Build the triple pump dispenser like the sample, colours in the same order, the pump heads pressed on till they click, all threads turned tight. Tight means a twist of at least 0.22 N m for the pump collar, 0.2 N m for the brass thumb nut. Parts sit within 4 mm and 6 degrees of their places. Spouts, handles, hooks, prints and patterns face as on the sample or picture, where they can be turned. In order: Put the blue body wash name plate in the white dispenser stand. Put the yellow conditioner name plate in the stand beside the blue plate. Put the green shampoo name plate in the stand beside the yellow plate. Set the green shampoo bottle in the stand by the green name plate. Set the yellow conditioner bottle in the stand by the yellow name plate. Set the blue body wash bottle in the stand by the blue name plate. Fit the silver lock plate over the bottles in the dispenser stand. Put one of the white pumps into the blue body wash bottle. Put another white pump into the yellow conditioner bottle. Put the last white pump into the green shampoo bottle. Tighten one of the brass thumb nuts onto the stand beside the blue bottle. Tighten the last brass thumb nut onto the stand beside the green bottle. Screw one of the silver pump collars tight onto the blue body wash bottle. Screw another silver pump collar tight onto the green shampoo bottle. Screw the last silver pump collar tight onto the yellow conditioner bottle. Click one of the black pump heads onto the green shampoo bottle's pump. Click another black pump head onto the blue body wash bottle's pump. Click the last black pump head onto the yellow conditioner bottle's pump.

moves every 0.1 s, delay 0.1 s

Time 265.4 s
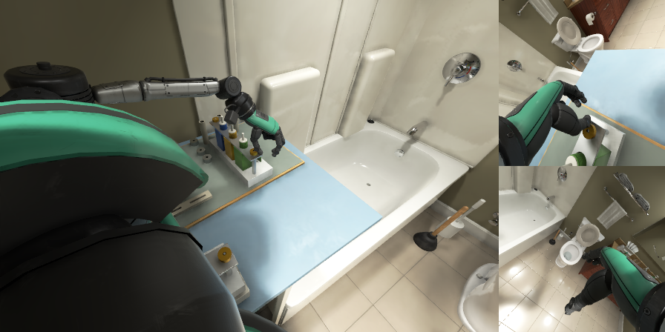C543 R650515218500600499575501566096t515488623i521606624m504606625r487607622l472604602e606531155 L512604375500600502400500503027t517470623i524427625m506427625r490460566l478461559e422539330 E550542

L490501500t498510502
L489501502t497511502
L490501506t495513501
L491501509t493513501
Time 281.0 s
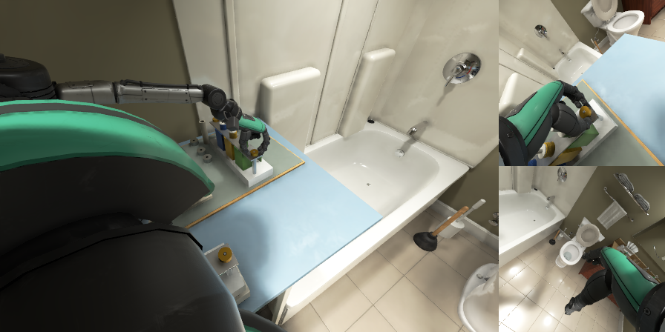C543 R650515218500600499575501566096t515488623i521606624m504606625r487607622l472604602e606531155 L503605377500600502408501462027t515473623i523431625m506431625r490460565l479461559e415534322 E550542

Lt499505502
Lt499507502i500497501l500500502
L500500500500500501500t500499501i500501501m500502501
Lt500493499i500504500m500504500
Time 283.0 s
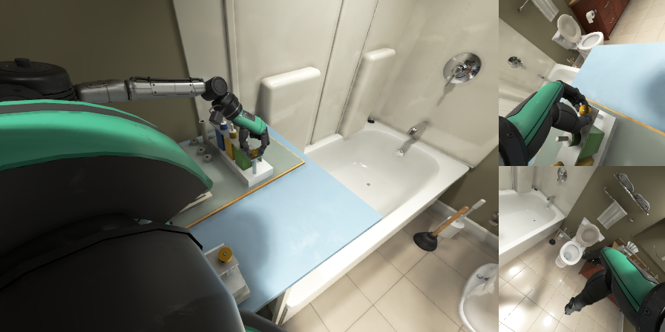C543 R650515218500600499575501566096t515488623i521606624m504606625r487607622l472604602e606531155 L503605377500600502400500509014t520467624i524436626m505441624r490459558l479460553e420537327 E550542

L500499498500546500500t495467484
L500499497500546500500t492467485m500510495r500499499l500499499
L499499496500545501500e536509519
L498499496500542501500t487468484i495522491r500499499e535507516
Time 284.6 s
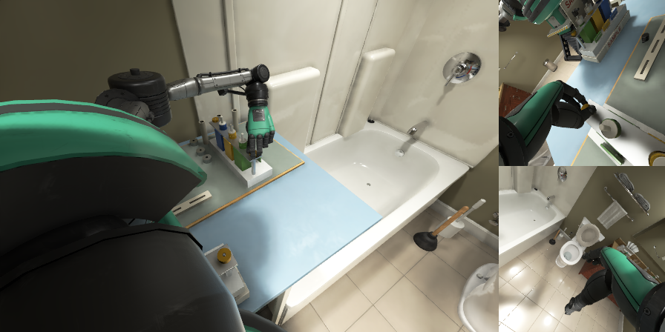C543 R650515218500600499575501566096t515488623i521606624m504606625r487607622l472604602e605531155 L504606376502600499492501600000t537454620i523436627m505452622r490457556l478458551e450546343 E550542

Lt483523506i500495498m501481503r500502508l501503506
L495500500t481527506i500494498m501478503r500501505l501502507
Lt482528505i500493499m501481503
Lt484521502i500497500m500491501r500500502
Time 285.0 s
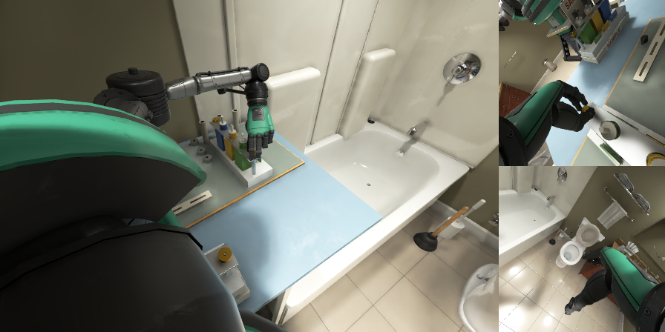C543 R650515218500600500575501566096t515488623i521606624m504606625r487607622l472604602e606531155 L503605376501600500492500600019t528467623i524432625m506435624r490460563l479461557e450546343 E550542

Lt492503500m500499500
L500500501500499501500t498493500i500502501m500503500r500500503
L499500500500494501500t501488499i500501500m500502499r500500502
L499500500501487500500t503480496i499506499m500506498r500500499l500499498
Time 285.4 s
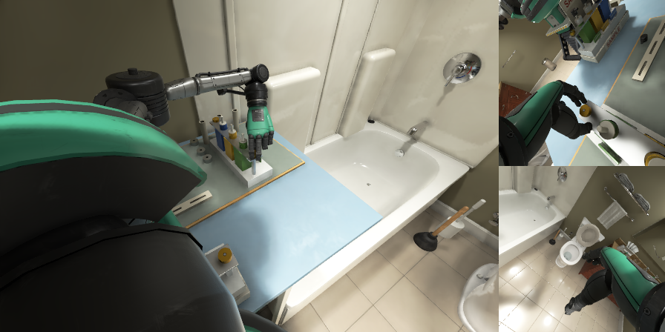C543 R650515218500600499575501566096t515488623i521606624m504606625r487607622l472604602e605531155 L503606376501600500491500600038t513481625i524429625m506427625r490460565l479461559e449546343 E550542

L499500500501478500500t501496499i500503499m500502499r499500500l501500500
L499499500500469500500t501490498i499507499m500506499r500500499l500500499
L500499499500463500500t500507502i500498501m500499502r500500501l500500501
L500499499500460499500t500508502i500497501l500500501
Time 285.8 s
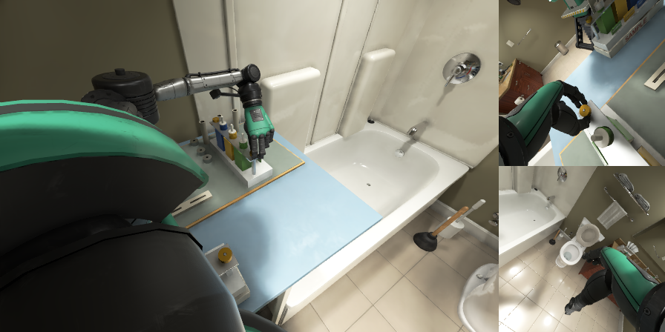C543 R650515218500600499575501566096t515488623i521606624m504606625r487607622l472604602e606531155 L503606377500600501461499592022t515470623i523433625m506432624r490460565l479461559e443545341 E550542

L500500499500462499500t501509501i500496500m500498501
L499500500500466499500t500502500i500499500
L500499500500474499500
L500499500500482500500t500498500
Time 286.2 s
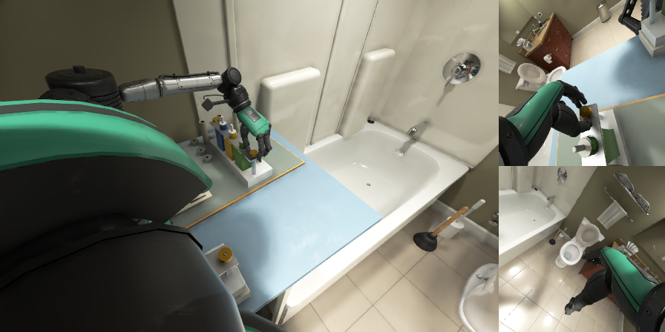C543 R650515218500600499575501566096t515488623i521606624m504606625r487607622l472604602e606531155 L503606377500600501418499557032t515478625i523430625m506431625r490460566l479461559e430542335 E550542

L500500500500491500500
hold
hold
hold
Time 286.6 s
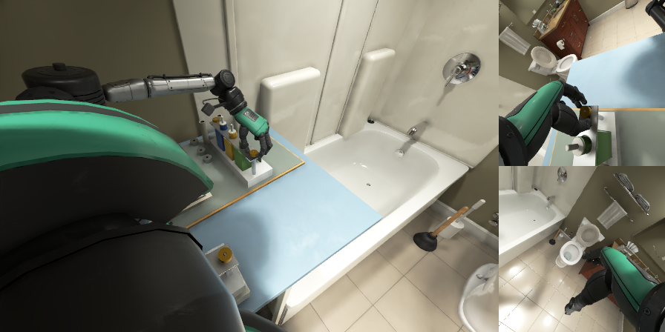C543 R650515218500600499575501566096t515488623i521606624m504606625r487607622l472604602e606531155 L503606377500600501410500543030t515476625i523431626m506431625r490460566l479461559e426540332 E550542

L499500500
L499500499t500496500i500503500m500503500
L499499499t500494500i500505500m500505500
Lt500494500i500506500m500505500
Lt500494500i500506500m500505500
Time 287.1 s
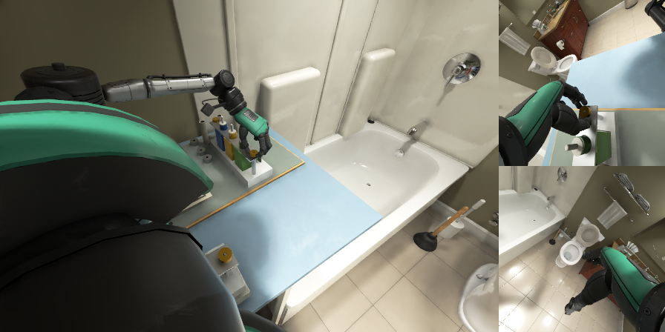C543 R650515218500600499575501566096t515488623i521606624m504606625r487607622l472604602e606531155 L503606376500600501410500543024t515473625i523433626m506434625r490460566l479461559e426540332 E550542

L500500500t500500499i500506500m500505500
Lt501486496i499506498m500506498r500500499l500500499
Lt503472489i498512495m499511494r500500497l501500497
Lt504462483i497516493m499515492
L500500500501501500500m499515492r500500497l501499497
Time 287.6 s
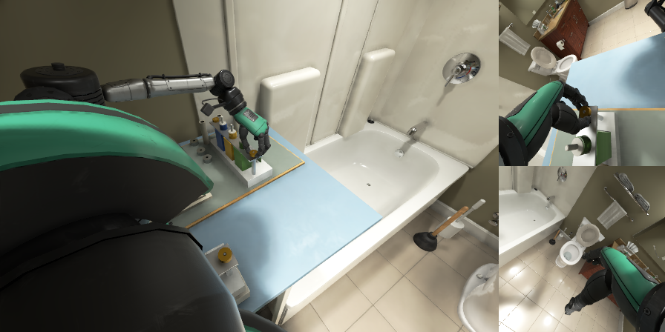C543 R650515218500600499575501566096t515488623i521606624m504606625r487607622l472604602e606531155 L503606376500600501410500543017t515470624i524438625m506438625r490460565l479461558e426540332 E550542

L500499500501510500500i498517493m500516492r500500497
L501499500500520500500i498518493l500500498
L501499499499524500500r500500497l500500498
L500499499500524500500
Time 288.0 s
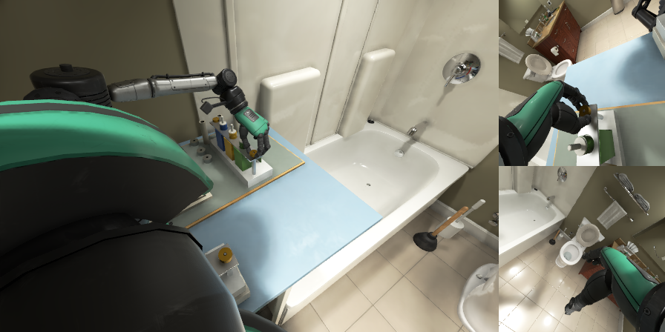C543 R650515218500600499575501566096t515488623i521606624m504606625r487607622l472604602e606531155 L503606377500600502417499556016t518469624i524438625m506438625r490460561l479460555e429542334 E550542

L500499499500520500500t498465484m499514493r500499497l500499498
L499499498500515501500
L499499498500509500500t494466484l500499498
Lt493466484m500512494r500499499
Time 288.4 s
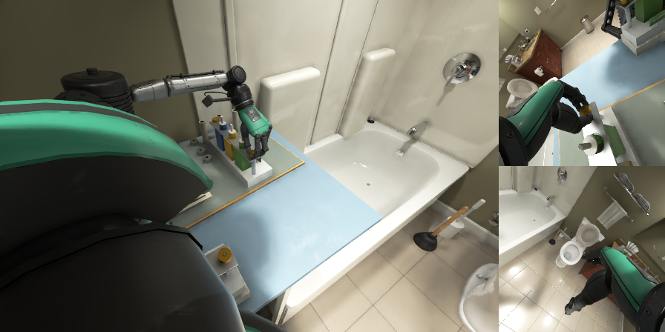C543 R650515218500600499575501566096t515488623i521606624m504606625r487607622l472604602e605531155 L503606376500600501436499577015t523468624i524437625m506440624r490459558l479460553e435544338 E550542

hold
hold
L499499499500506501500t491466484r499499499l500499499e505497503
L499499499500512501500
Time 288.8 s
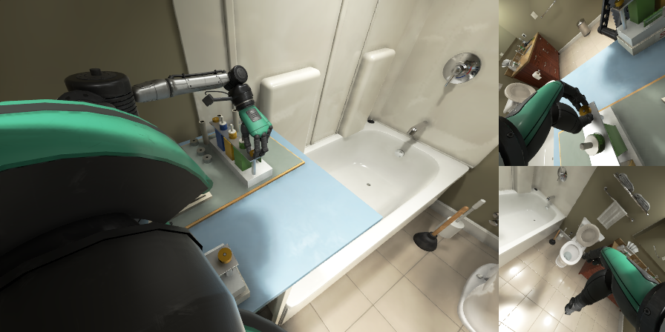C543 R650515218500600499575501566096t515488623i521606624m504606625r487607622l472604602e606531155 L503606376501600501439500579015t523468624i524437625m506440624r490458557l478459551e436544338 E550542

L499499499500515500500
L499499499500514500500t489465484m500511495
L499499499500509500500
L498499498
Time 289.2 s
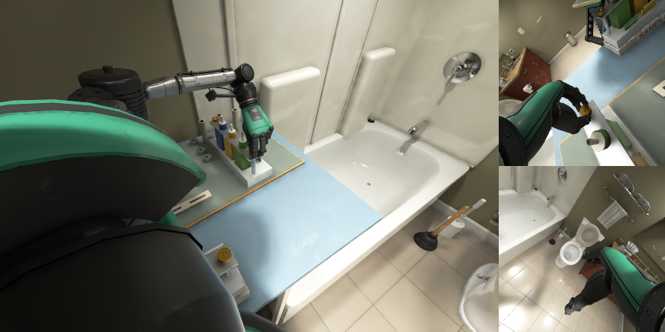C543 R650515218500600499575501566096t515488623i521606624m504606625r487607622l472604602e605531155 L503605376501600501455499589015t516468624i525435626m506441624r490458556l478458551e440544340 E550542

Lt497466484i496521492r500499500
hold
L497499498500502500500
L497499498500506500500
L497500497500511501500
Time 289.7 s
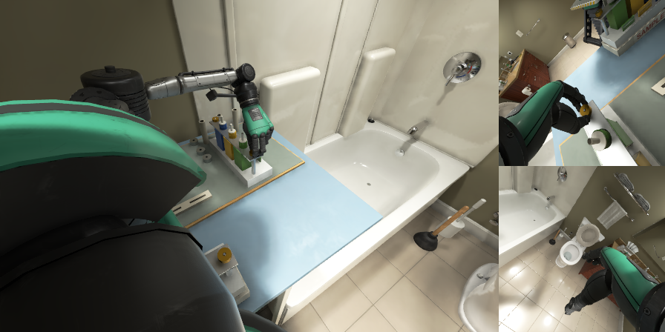C543 R650515218500600499575501566096t515488623i521606624m504606625r487607622l472604602e605531155 L503605376501600501456499590015t515468624i523435626m506441624r490457556l478458550e441544340 E550542

L497500498500513501500
L497499498500513500500
L497499498500509500500i498522492m500509496
hold
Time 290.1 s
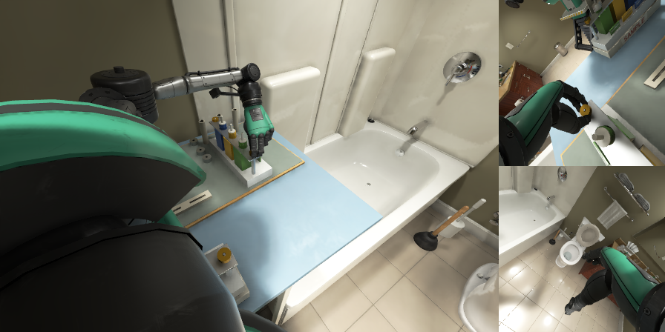C543 R650515218500600499575501566096t515488623i521606624m504606625r487607622l472604602e605531155 L503605376501600501471499596015t516468624i523435626m506442624r490457556l478458550e444545341 E550542

hold
hold
Lt507473488i495522491
L495499500t506499501i497509497m500502499
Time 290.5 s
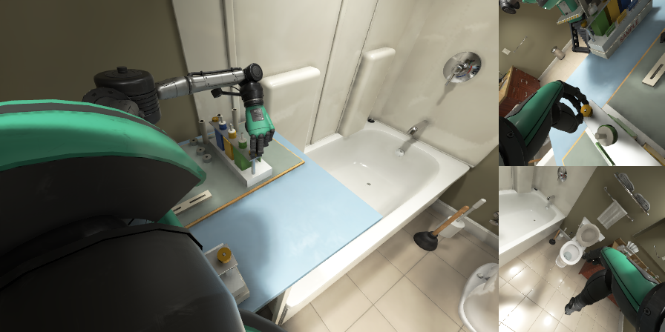C543 R650515218500600499575501566096t515488623i521606624m504606625r487607622l472604602e605531155 L504606376501600501475500597000t504450617i526438625m506445623r490457556l478458550e445545342 E550542

Lt502516506i501495501m499500500
Lt501517507i501493502m499500500
Lt502517506i501493501m500499499
Lt502517506i500495500m500499499
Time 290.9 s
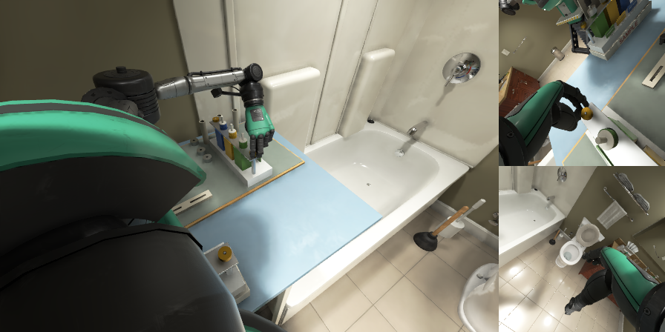C543 R650515218500600500575501566096t515488623i521606624m504606625r487607622l472604602e606531156 L503605376501600501476500597000t504449616i526438625m506441625r490457556l478458550e445545342 E550542

Lt503518506i500496500m500498499
Lt507527507i500494500m500493500r500502503l500502503
Lt510530507i499497500m500492501r500501503l500501503
Lt514529506i498499500r500502506l501502505
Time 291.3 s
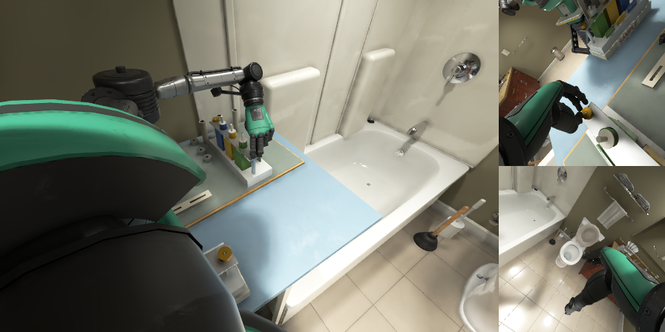C543 R650515218500600500575501566096t515488623i521606624m504606625r487607622l472604602e605531156 L503604376502600501476499597009t505459619i526432625m506438624r490457557l478459551e445545342 E550542

Lt515524504m500497501r500500504l501501503
L499494501t504505500i499497500m500495501r500500504
L498479500500498500500t498499499i500492500m500491500r500500502l500500502
L493472499500494500500t496497499i500493500m500492500r500500502
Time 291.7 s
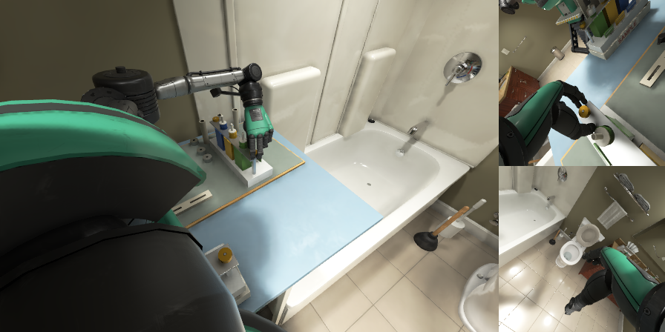C543 R650515218500600499575501566096t515488623i521606624m504606625r487607622l472604602e606531155 L503605376501600501475499597042t519488625i524430625m506431625r490459563l478460556e445545341 E550542

L486475499500487500500t497498500r500500502
L480482500500483500500l501500502
L477489501500481500500r500501501
L477494501499481500500r500501501
